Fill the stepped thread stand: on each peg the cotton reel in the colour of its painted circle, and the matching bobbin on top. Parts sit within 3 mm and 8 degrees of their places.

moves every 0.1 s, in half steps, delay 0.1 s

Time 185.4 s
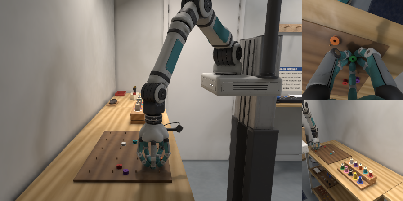C510 R503590445500600500440500420023t500482647i519494647m512517647r488516647l481494647e545447492

Rt500506500i495502500m497496500r503496500l505502500
Rt500506500i495502500m497496500r504495500l505502500
Rt500501499i495502499m500500499r501499499l506502499
Rt500505497i495501497m497495497r504495496l505502497
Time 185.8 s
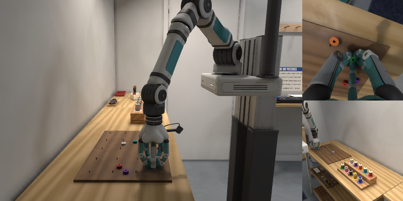C510 R503590445500600500440500420018t500485648i516495648m511515648r490514648l485495648e545447492

R502500502t500508495i491503494m494491494r507491494l509503494
R502484506i491503494m493490494r507490494l509503494
R502468516t500508496
R501466548
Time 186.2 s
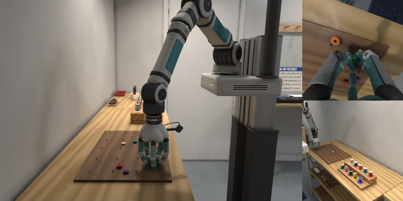C510 R503587447500600500440500420016t500486647i515496646m511514647r490513647l486495646e545444494

R502474580m493492495
R503482600i491502495
R503484606
R501484608
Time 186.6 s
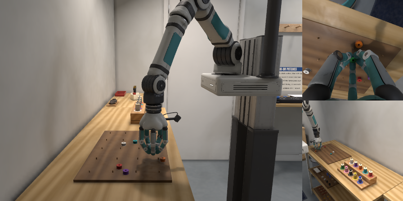C510 R503583467500600500440500420016t500486647i515496646m510514647r490513647l486495646e544435504

R501486608
R503486610
R503484610
R503484608
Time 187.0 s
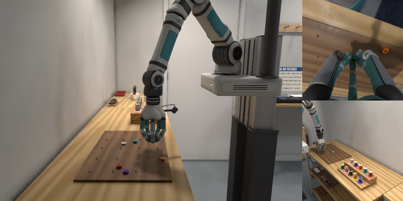C510 R502580491500600500440500420016t500486647i515496646m510514647r490513647l486495647e543428517

R501486608
R501486610
R503486610
R503486608r507491494l508504495
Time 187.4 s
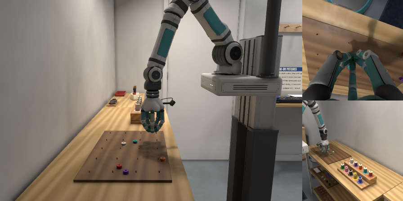C510 R502577515500600499440500420016t500486647i515496646m510514647r490513647l486495647e543422531

R503486608
R501486608
R501486608
R501486610
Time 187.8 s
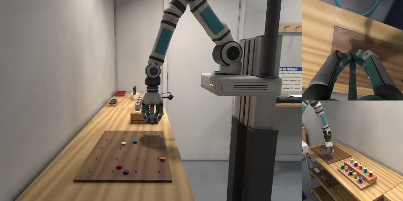C510 R502574539500600499440500420016t500486647i515496646m510514647r490513647l486495646e544419544

R501486610
R503486610
R501484608
R501484608
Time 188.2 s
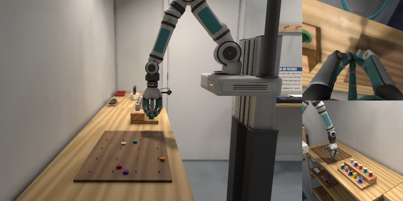C510 R502571563500600499440500420016t500486647i515496646m510514647r490513647l486495646e547418557

R501486610
R501486610
R501488606
R500490596
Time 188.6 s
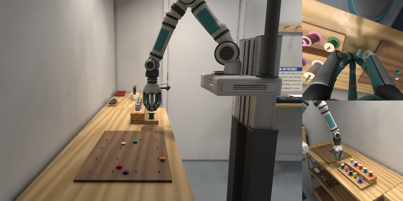C510 R501569587500600499440500420016t500486647i515496646m510514647r490513647l486495646e549418569

R500492582
R501500556
R501508532
R500506514
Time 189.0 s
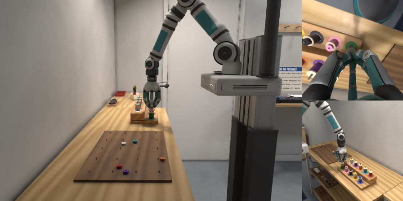C510 R501569601500600500440500420016t500486647i515496646m510514647r490513647l486495646e549420575

hold
hold
hold
Ri491501496l507505496
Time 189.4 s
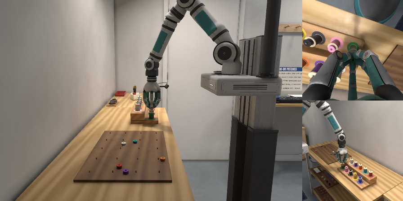C510 R501569601500600500440500420016t500486647i515496646m510514647r490513647l486495646e549420576

R502500498
hold
hold
hold
R502502500
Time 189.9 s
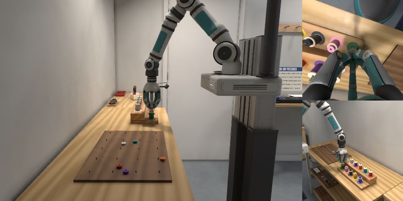C510 R501569601500600500440500420016t500486647i515495647m510514647r490514647l486496646e549420575

R502506500
R502508500
R504510500
R502510500i492502495l508503495
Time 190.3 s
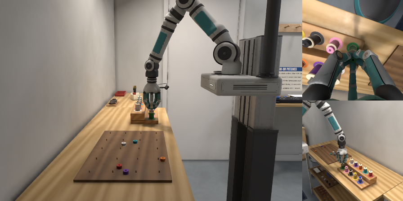C510 R501572601500600500440500420016t500486647i515495647m510514647r490514647l485496646e547422576

R502508500
R502510500
R502510500
R502510500
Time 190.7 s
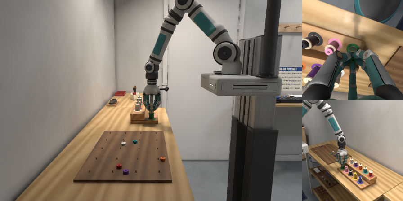C510 R501574601500600500440500420016t500486647i515495646m510514647r490513647l486496646e546423577

R502508500
R502504500
R502502500
hold
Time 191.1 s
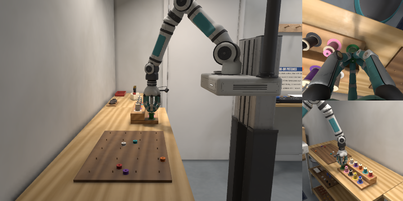C510 R501576601500600500440500420016t500486647i515495646m510514647r490513647l486496646e545424578

hold
Rt500506497i493502497m494494496r505493495l506503497
Rt500502499i497501499m498498499r502497499l502501499
Rt500499500i501500500m501500500r500501500l499500500
Rm501500500
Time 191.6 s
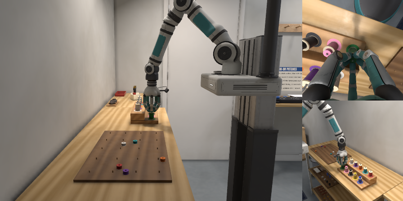C510 R501576601500600500440500420017t500486647i515495647m511515647r490514647l485495646e545424578

Rt500499500m500501500r500501500
Ri501500500m500501500r499501500l499500500
Rt500497500i503499500m501502500r498502500l497499500
Rt500492499i506498499m504505499r496505499l494498499
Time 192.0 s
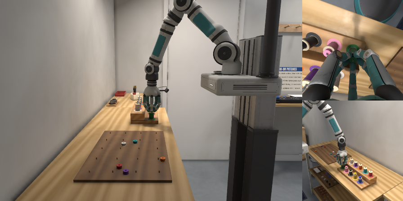C510 R501576601500600500440500420020t500484647i517495647m512516647r489515647l484495647e545424578

Rt500491499i507497500m504506499r494508499l493498500
Rt500494500m503504500r496505500
Rt500498500i502499501r499502501
Rm499499500
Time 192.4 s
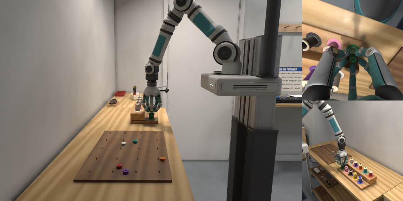C510 R501576601500600500440500420035t500475647i524492646m515521647r485521647l477493646e545424578

R502496500m499499500r501499500
R502482500
R502464496
R497458472
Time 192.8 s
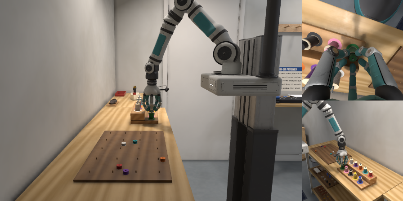C510 R501572601500600500440500420033t500476647i523492647m514520647r486520647l477493647e547422576

R491464440
R486484416
R482502402
R481508398
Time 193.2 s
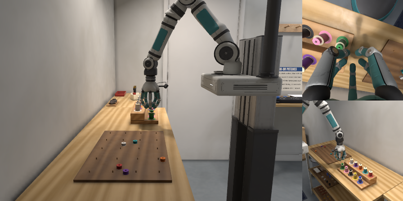C510 R498568584500600501440501420033t500476647i523492647m514520647r486520647l477493647e548418566

R481510398
R483510398
R483510398
R481510398
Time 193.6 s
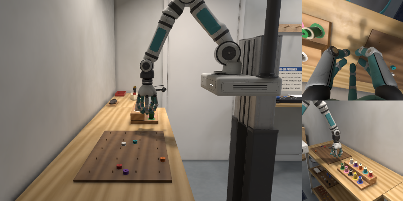C510 R494570561500600501440501420033t500476647i523492647m514520647r486520647l477493647e544419555

R481510398
R481510398
R481510398
R482508400
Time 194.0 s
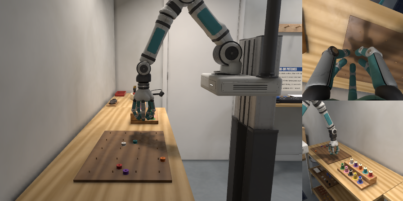C510 R489573537500600501440501420033t500476647i523492647m514520647r486520647l477493647e540422543

R484510400
R482510400
R482510400
R482508400
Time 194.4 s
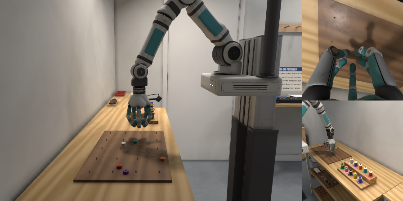C510 R485576514500600501440501420033t500476647i523492647m514520647r486520647l477493647e537427531

R482508400
R482510400
R481510398
R481508398
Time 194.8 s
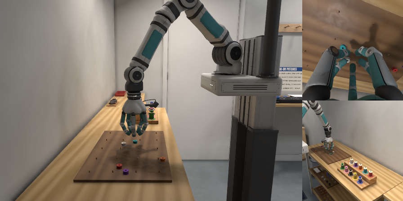C510 R481578491500600501440501420033t500476647i523492647m514520647r486520647l477493647e535434519

R482508400
R484510400
R484510400
R482508400
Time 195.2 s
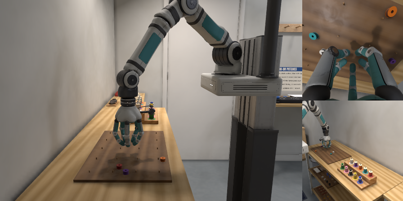C510 R477581468500600501440501420033t500476647i523492647m514520647r486520647l477493647e534444507

R482508402
R484508412
R488510424
R493512448
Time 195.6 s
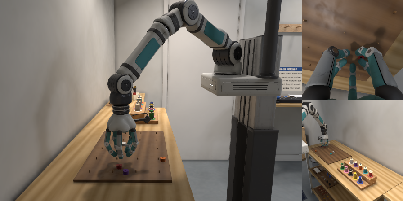C510 R473583447500600501440501420033t500476647i523492647m514520647r486520647l477493647e534455498

R495514472
R498508488
hold
hold
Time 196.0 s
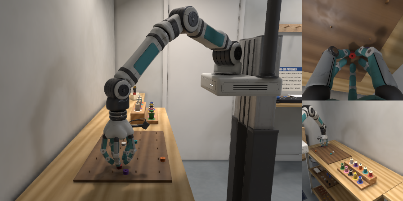C510 R472586443500600500440500420033t500476647i523492647m514520647r486520647l477493647e533460496

hold
hold
hold
R502496504
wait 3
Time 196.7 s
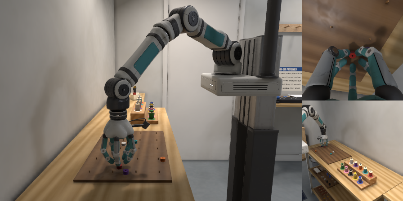C510 R472585444500600500440500420033t500476647i523492647m514520647r486520647l477493647e533459496

R502510504t500503500i497501500m498497500r502497500l503501500
R502522504t500505500i495502500m497496500r503496500l505501500
R502522502t500505500i495502500m497496500r503496500
R502516502t500505500i495502500m497496500r503495500l505501500
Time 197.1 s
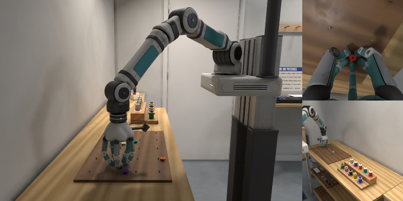C510 R472589444500600500440500420025t500480647i519494647m512517647r488517647l480494647e532462495

R502508502t500505500i494502500m497496500r503495500l505502500
Rt500505500i494502500m497496500r503495500l505502500
Rt500505500i494502500m497495500r503495500l505502500
Rt500500499i499500499m500499499r501499499
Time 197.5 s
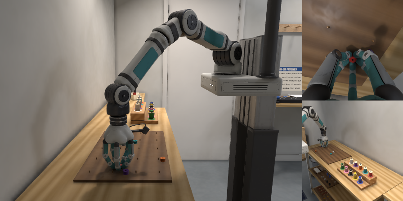C510 R472590444500600500440500420018t500484648i515495648m510514648r490514648l484495647e532463495

Rt500504497i494502496m497495496r504494496l505502497
Rt500508495i489504493m494491493r507491493l510503493
R504498504l509503494
R504482508m494492496
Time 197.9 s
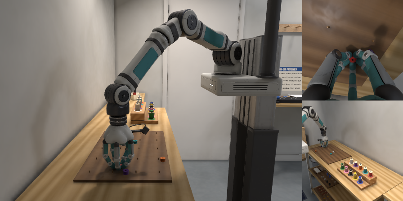C510 R472590444500600500440500420016t500484646i515495647m509513646r490513647l485495646e532463495

R502466518
R503464546
R504470578m494492495r506491495
R504474598
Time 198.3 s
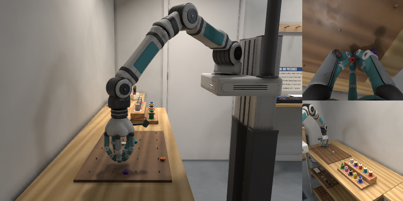C510 R473584454500600500440500420016t500485646i515495647m509513647r490513647l485496646e533453501

R507478606
R507480608
R507478610
R507478610
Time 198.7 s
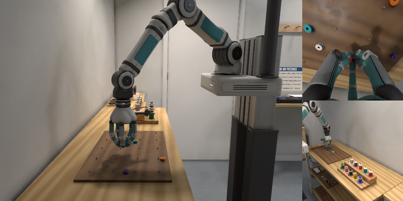C510 R473580477500600500440500420016t500485646i514495647m509513647r490513647l485495646e533441513

R507478608
R507478608
R505478608
R505480608
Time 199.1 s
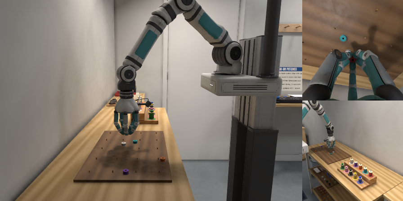C510 R474575501500600500440500420016t500485646i514495647m509513647r490513647l485495646e534433525

R507480608
R507478608
R507478608
R507478608
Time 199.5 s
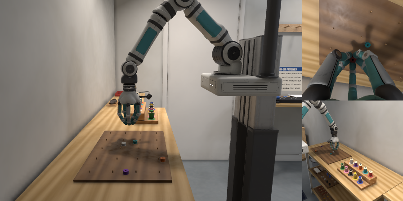C510 R475571525500600500440500420016t500485646i514495647m509513647r490513647l485495646e536427538

R507480608l509502496
R505480608
R505480608
R507478608
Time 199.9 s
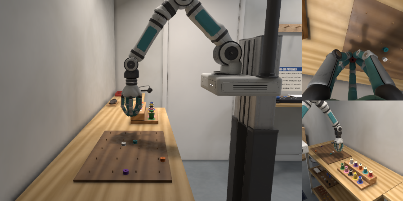C510 R475567549500600500440500420016t500485646i514495647m509513647r490513647l485495647e538424550

R507478608
R505478608
R505480608
R507480608
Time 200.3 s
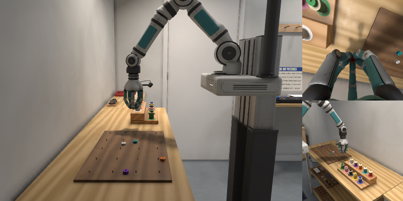C510 R476562573500600500440500420016t500485646i514495647m509513647r490513647l485495647e541422561

R507480608
R507480608
R507480608
R507480608t500506497i491505495l510502494
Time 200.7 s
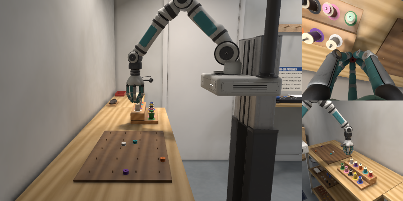C510 R477558598500600500440500420016t500485646i514495647m509513647r490513647l485495647e543423571

R505478606
R505478606
R507480606
R507480606
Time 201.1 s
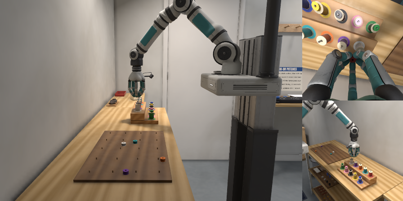C510 R477554622500600500440500420016t500484646i515496647m509513647r490513647l486495646e545426581

R507480606i490504495m495491494l509503495
R507480606
R507478606
R505478606
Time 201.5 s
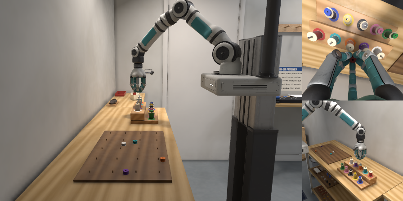C510 R478549646500600500440500420016t500484646i515495647m509513646r490513647l485495646e545432592

R505482606
R507492604
R506504600
R506526580
